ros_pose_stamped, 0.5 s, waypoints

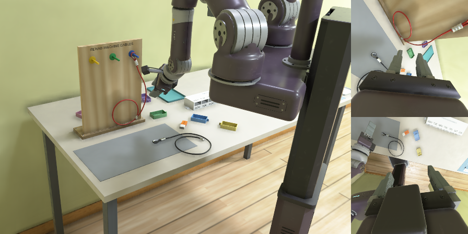R 305 -280 507, 0 0 -100, 0 -100 0, 94. L 455 -99 218, 63 -37 -69, 24 -75 61, 38. Base. Camera -197 1020 760, 40 -80 -45, -88 -47 6
right_pose: {position: {x: 0.3053, y: -0.2800, z: 0.5072}, orientation: {x: -1.000, y: 0.000, z: 0.001, w: 0.001}}
right_gripper: {position: 0.0940}
left_pose: {position: {x: 0.4546, y: -0.0986, z: 0.2182}, orientation: {x: 0.892, y: 0.220, z: 0.283, w: 0.275}}
left_gripper: {position: 0.0377}
base: {forward: 0.0000, left: 0.0000, turn_left: 0.000}

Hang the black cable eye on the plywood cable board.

right_pose: {position: {x: 0.3056, y: -0.2797, z: 0.5072}, orientation: {x: -1.000, y: 0.000, z: 0.000, w: 0.000}}
left_pose: {position: {x: 0.4171, y: -0.0979, z: 0.1578}, orientation: {x: 0.901, y: 0.398, z: 0.079, w: 0.155}}
